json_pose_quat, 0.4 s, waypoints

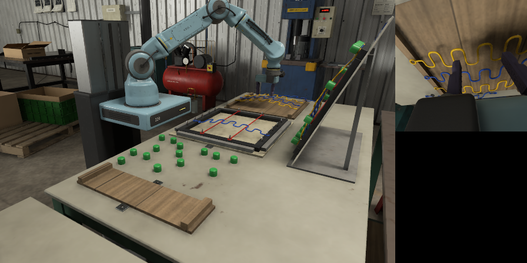R 513 413 77, 0 -1 -100, -100 -1 0, 60. Base. Camera 908 -875 375, -50 79 -36, 84 53 0
{"arm": {"position": [0.513, 0.413, 0.077], "rotation": [0.003, 0.709, -0.705, 0.002], "gripper": 0.060}, "base": [0.000, 0.000, 0.000]}

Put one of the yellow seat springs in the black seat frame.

{"arm": {"position": [0.513, 0.425, 0.077], "rotation": [0.001, 0.709, -0.705, 0.002]}}
